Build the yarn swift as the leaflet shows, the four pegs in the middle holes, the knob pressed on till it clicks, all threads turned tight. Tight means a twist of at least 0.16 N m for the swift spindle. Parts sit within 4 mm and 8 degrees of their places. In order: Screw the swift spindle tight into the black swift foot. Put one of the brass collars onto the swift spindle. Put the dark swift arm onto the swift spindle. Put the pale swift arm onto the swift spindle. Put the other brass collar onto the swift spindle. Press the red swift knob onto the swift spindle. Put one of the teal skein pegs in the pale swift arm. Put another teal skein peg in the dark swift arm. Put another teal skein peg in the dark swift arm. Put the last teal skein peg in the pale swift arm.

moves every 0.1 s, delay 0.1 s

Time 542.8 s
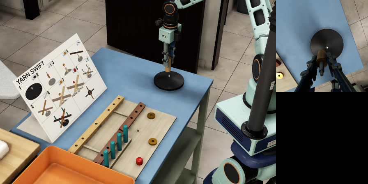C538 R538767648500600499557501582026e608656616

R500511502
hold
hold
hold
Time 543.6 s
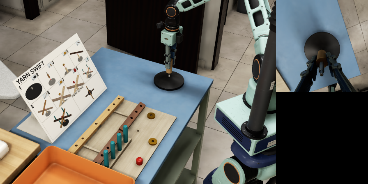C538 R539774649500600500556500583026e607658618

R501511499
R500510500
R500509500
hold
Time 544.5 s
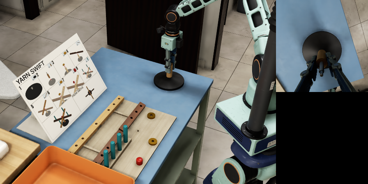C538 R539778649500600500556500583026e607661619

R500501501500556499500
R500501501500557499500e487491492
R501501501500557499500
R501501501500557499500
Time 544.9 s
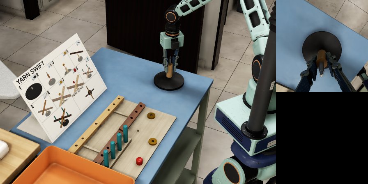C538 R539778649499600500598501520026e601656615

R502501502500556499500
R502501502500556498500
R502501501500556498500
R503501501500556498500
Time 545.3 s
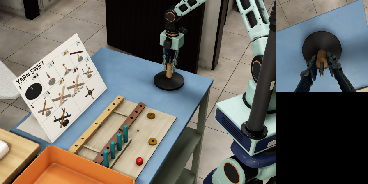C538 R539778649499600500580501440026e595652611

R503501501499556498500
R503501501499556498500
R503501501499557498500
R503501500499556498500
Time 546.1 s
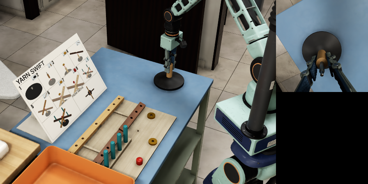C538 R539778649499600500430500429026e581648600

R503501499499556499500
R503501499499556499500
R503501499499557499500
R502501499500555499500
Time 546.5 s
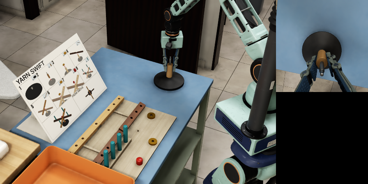C538 R539778649499600500402499517026e572648594

R502501499500556499500
R502501500500557499500
R501501500500555498500
R501501500499555498500
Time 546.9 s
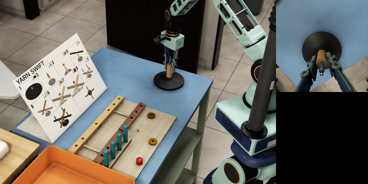C538 R539778649499600500448499586026e566650589

R501501500499555499500
R501501501499555499500
R501501501499556499500
R501501502499556499500
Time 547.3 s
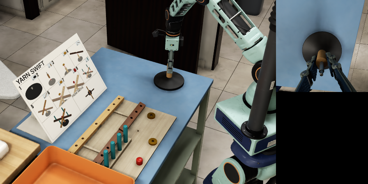C538 R539778649499600500530500595026e559652584

R501501502499556499500
R501501502500552499500
R501500503500532499500
R502500503500511499500
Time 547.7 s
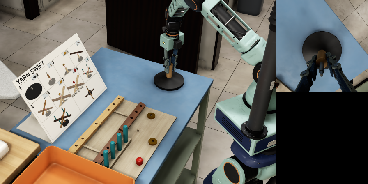C538 R539779648499600500586501552026e554655580

hold
hold
R502501503501499500516
hold
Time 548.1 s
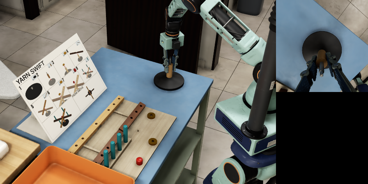C538 R539779648500600499590501543026e553656580

hold
hold
R499500499500500499500
hold
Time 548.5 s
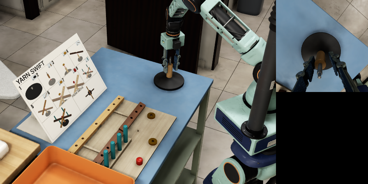C538 R540779649500600500590500543042e553656580

R500500500500496500500
R500500500500475500500
R500500500500453500500
R500499500500443501500
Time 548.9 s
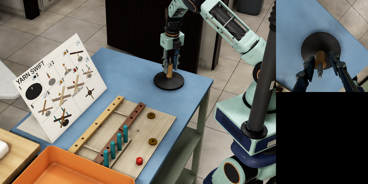C538 R539779649500600500576500565042e555655582

R500500500499442501500
R500500500499442500500
R500500500500441500500
R500499499500442501500
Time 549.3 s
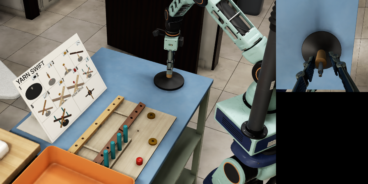C538 R539779649500600500497500600042e562651587

R500500499500442501500
R500500500500442501500
R500500500499441500500
R500500500499442500500
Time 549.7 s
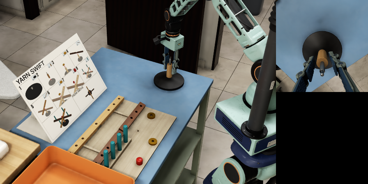C538 R539779649500600500428499569042e568649591

R500500500500442501500
R500500500500442501500
R500500500500443500500
R500500500500442500500
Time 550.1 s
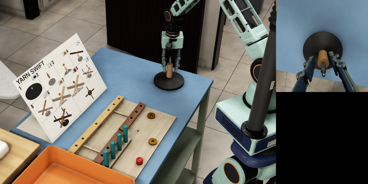C538 R539779649500600500401500488042e575648596

R500500500499442500500
R500499500499443500500
R500500500499442501500
R500500499500441501500
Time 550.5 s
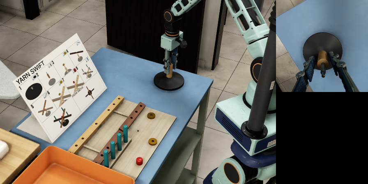C538 R539778649500600500447500415042e582649601

R500500499500442501500
R499500499500442500500
R500501501500442500500
R500500500499442501500
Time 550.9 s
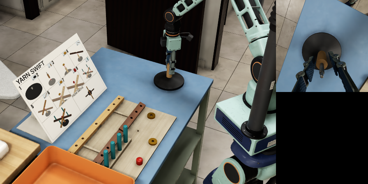C538 R539778649500600500543500410042e591651608

R500500500499442501500
R500500500500441500500
R499500500500441501500
R500500500500443501500
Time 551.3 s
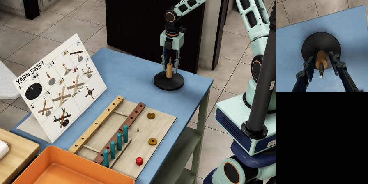C538 R539778649500600500594500467042e597653612

R501500500500446501500
R500501499500466500500
R500500500500489500500
hold
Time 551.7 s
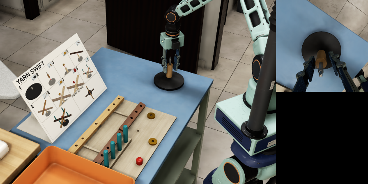C538 R539779649500600500592500539042e602657616

R500500500
R500500500500500500500
hold
R500500500500500500460
R500500500500500500460
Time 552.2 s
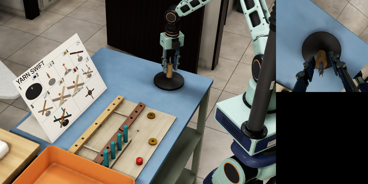C538 R539778649500600500592500539042e602657616

R500500500500500500460
hold
hold
hold
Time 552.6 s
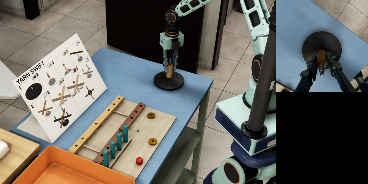C538 R539778649500600500592500539027e602657616

hold
hold
R501500500500514500500
R501500500500537499500
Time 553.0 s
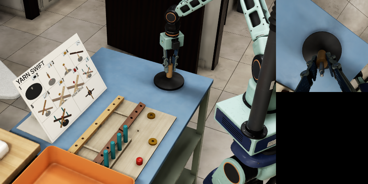C538 R539778649500600500592500539026e602657616

R501501500500554499500
R501501500500558499500
R502501500500558499500
R502501500500558499500e486494490
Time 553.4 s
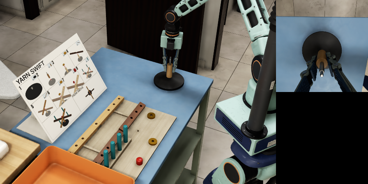C538 R539778649499600500592501460026e595652611

R502501500500559499500
R502501500499559498500
R502501500499559498500
R502501500499558498500
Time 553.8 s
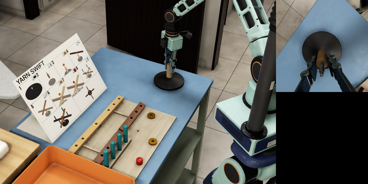C538 R539778649499600500537501407026e591651607

R502501499499558498500
R502501499499558499500
R502501499499560499500
R502501499499559499500
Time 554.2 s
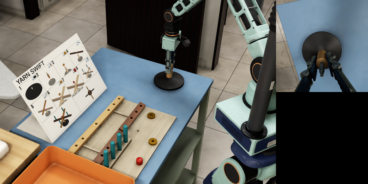C538 R539778649499600501442500419026e581648600

R502501499499559499500
R502501499499558499500
R502501499499559499500
R501501499499559499500
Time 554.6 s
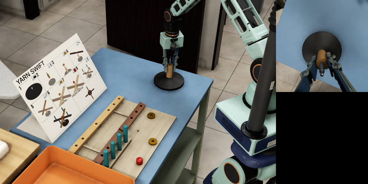C538 R539779649500600501401500483026e576648596

R501501498499559499500
R501501498500558499500
R501501499500557499500
R500501499500558499500
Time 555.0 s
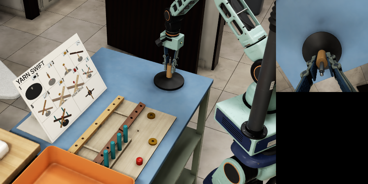C538 R539779649499600500425499566026e569649591

R500501499500559499500
R500501499499559499500
R500501500499558499500
R500501500499557499500
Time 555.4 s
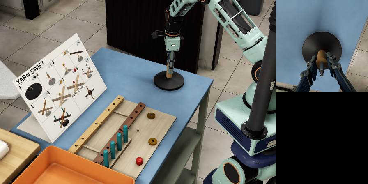C538 R539779649499600501516500599026e560652584

R500501500499558499500
R500500500499559499500
R500500501499544499500
R500500501500522500500
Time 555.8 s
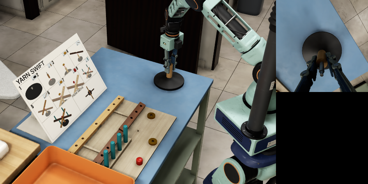C538 R539779649500600500585500552026e553656580

hold
R500500501500500500500
hold
hold
R500500501500500500516
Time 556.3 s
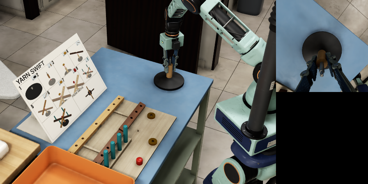C538 R539779649500600500590500543026e553656579

hold
hold
hold
hold
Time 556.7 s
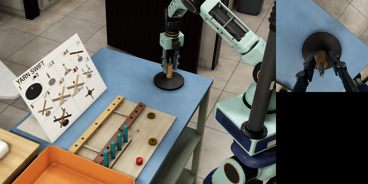C538 R539779649500600500590500543042e553657580

hold
R500500499500486500500
R500500499500463500500
R500500500500447500500
R500500500500442500500
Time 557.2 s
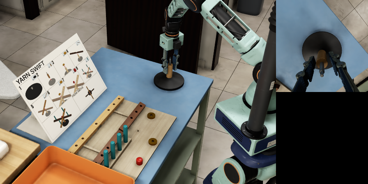C538 R539779649500600500576500565042e555655581

R500500500500442501500
R500500500499443501500
R500500500499443500500
R500500500500442500500
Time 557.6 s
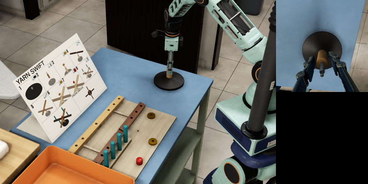C538 R539779649500600500486500599042e563651587

R500500500500442501500
R500500500499442501500
R500500500499442501500
R500500500500442501500
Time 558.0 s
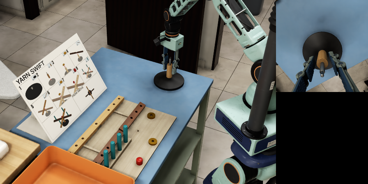C538 R539779649500600500414500551042e571649593

R501500500500443500500
R500500500500442500500
R500500500500441501500
R500500500499442501500
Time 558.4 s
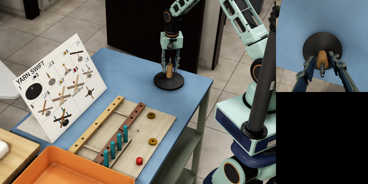C538 R539779649500600500403500477042e576648597

R500500500499442500500
R500500500500443500500
R500500500500441501500
R500500500500441501500
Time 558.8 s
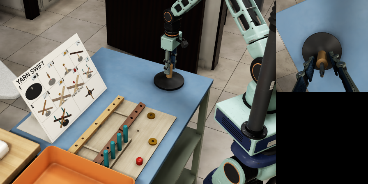C538 R539779649500600500456500410042e583649602

R500500500500442500500
R500500499500441500500
R500500500499441501500
R500500500499442501500
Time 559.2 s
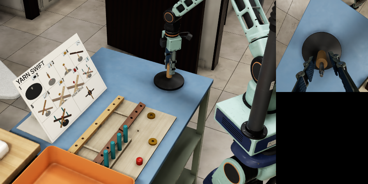C538 R539779649500600500553500415042e592652609

R500501500500442500500
R500500500500442500500
R500500500500442501500
R500500501500442501500
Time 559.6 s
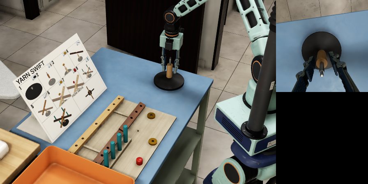C538 R539779649500600500599500487042e599655614

R500500500500455500500
R500500500500479500500
hold
hold
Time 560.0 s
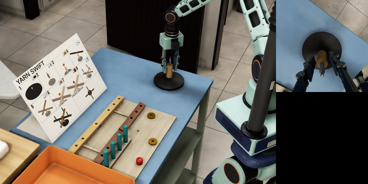C538 R539779649500600500592500539042e602657616

R500500500500500500500
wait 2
R500500500500500500460
R500501500500500500460
R500501500500500500460
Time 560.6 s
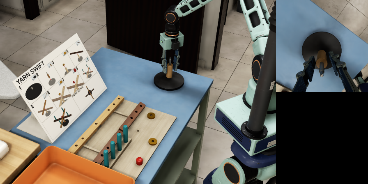C538 R539779649500600500592500539042e602657616

R500500500500500500464
hold
hold
hold
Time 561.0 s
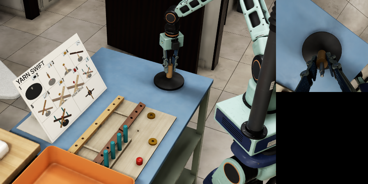C538 R539779649500600500592500539026e602657616

hold
hold
hold
R500500500500514500500
R500500500500537500500
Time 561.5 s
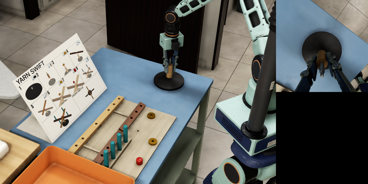C538 R539779649500600500595500531026e601657615

R500500500500553500500
R501500500500557500500
R501500500500559499500
R501500500500558499500
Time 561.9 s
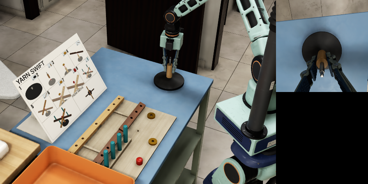C538 R539779649500600500591500460026e597654612

R501500500500558499500e486494490
R501500500500559499500
R501500500500559499500
R501500499500558498500
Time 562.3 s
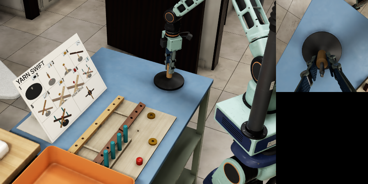C538 R539779649499600500516500401026e589650606

R501500499499559499500
R501500499499559499500
R501500499499557499500
R501500499499559499500
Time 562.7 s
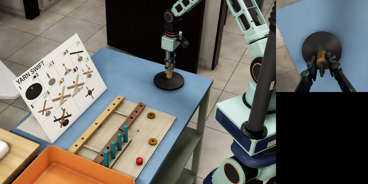C538 R539779649499600501433500426026e581649601

R501500499499558499500
R501500499499558499500
R501500499499559499500
R501500499500559499500
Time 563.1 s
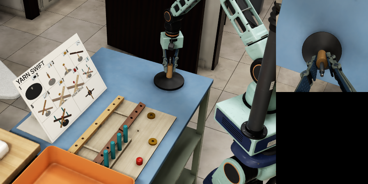C538 R539779649499600500400499494026e576648597

R501500499500558499500
R500500499500558499500
R500500499500558499500
R500500499499558499500
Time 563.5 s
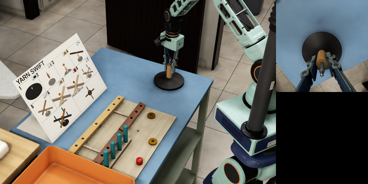C538 R539779649499600500433499574026e569649591

R500500499499559499500
R500500499499558499500
R500500500499558499500
R500500500499558499500
